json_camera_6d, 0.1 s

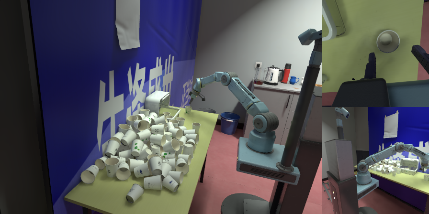R 257 -41 2008, -38 83 41, 31 -30 90, 72. Base. Camera 743, 6 -94 -34
{"arm": {"position": [0.257, -0.041, 2.008], "rotation": [-0.868, -0.474, 0.145, 0.314, -0.299, 0.901], "gripper": 0.072}, "base": [0.000, 0.000, 0.000]}

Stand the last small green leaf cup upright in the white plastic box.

{"arm": {"position": [0.247, -0.016, 2.020], "rotation": [-0.869, -0.473, 0.146, 0.314, -0.298, 0.902], "gripper": 0.072}, "base": [0.000, 0.000, 0.000]}
